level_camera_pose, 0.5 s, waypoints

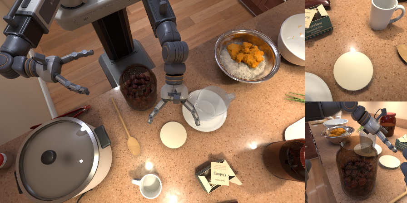R -241 491 283, 98 18 1, 1 -1 -100, 126, tips 0 -75 146, 12 74 147, -12 74 147. L 56 598 129, 1 66 -75, -100 5 3, 126, tips 0 86 139, 12 -84 140, -12 -85 140. Camera 749, -3 94 33, 100 3 0
R440623321598518501501499400126t500500500i500500500m500500500 L514649282501566425400505503126t500500500i500500500m500500500

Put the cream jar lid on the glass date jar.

L513666281492567426401505515126m500500501
